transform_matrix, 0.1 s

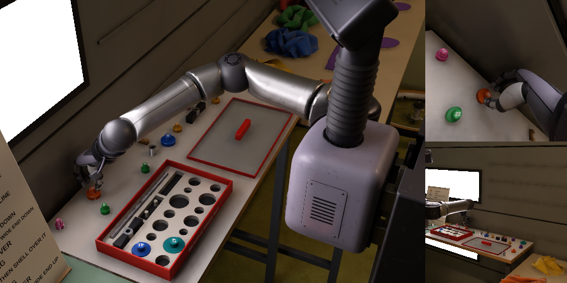R 605 38 40, 0 -1 -100, 100 -7 0, 24, tips 13 21 104, 20 58 105, 5 58 105, -9 34 55. Base. Camera -87 762 914, 36 -70 -61, -89 -46 0
matrix: 0.074 0.997 -0.001 0.605 0.997 -0.074 -0.008 0.038 -0.008 0.000 -1.000 0.040; gripper: 0.024; thumb: 0.013 0.021 0.104; index: 0.020 0.058 0.105; middle: 0.005 0.058 0.105; ring: -0.009 0.034 0.055
base: 0.000 0.000 0.000

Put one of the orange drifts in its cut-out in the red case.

matrix: 0.074 0.997 -0.002 0.604 0.997 -0.074 -0.007 0.038 -0.007 -0.001 -1.000 0.026; gripper: 0.019; thumb: 0.013 0.025 0.104; index: 0.020 0.056 0.105; middle: 0.005 0.056 0.105
